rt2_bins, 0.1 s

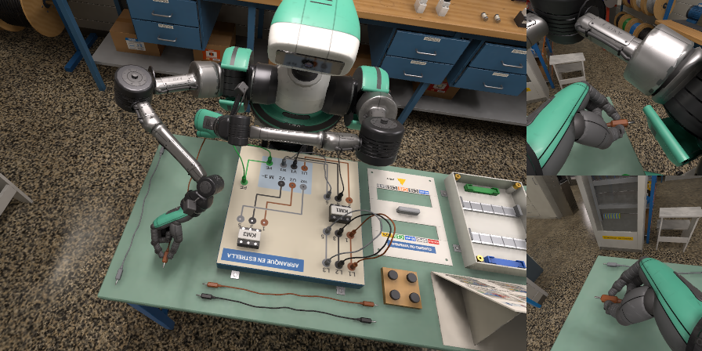R 591 -297 81, 69 4 -72, -1 -100 -7, 1, tips 15 35 124, 16 58 125, 7 45 65, -10 42 58, -22 41 52. L 199 -249 186, -65 1 -76, 6 100 -4, 1, tips 15 -36 124, 16 -58 125, 7 -45 64, -10 -42 57, -22 -42 51. Base. Camera 828 -68 875, -55 -1 -83, -13 99 7

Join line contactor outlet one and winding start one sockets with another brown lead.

0 117 137 145 142 135 123 255 128 129 128 128 126 127 128 128 128 128 128 128 128 128 128 134 141 143 122 118 121 255 128 128 128 128 128 128 128 128 128 128 128 128 128 128 128 128 128 128
